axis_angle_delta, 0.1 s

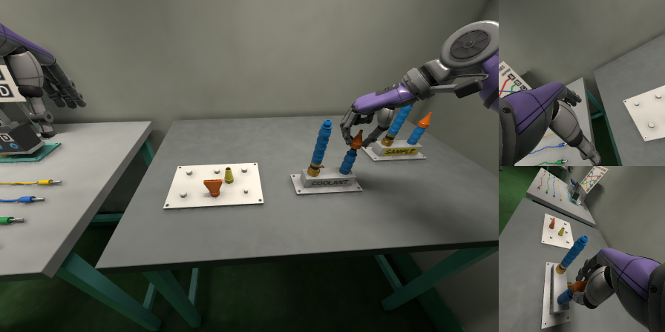R 491 -402 150, 0 0 -100, 72 69 0, 19, tips 15 30 124, 24 64 125, 6 63 125, -10 43 56. L 577 184 262, 0 0 -100, -100 0 0, 96, tips 15 12 123, 21 -106 124, 4 -106 125, -13 -107 122. Camera 195 -26 396, 73 -23 -64, -30 -95 0

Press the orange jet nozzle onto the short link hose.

right position: 0.0 -0.1 -0.6; rotation: 0.95 -0.30 0.00 0.5; gripper: 0.4; thumb: 0.3 2.5 -0.9; index: -0.3 -1.3 -0.4; middle: 0.0 -1.4 -0.6; ring: 0.0 -0.1 0.1
left position: 0.0 0.0 0.0
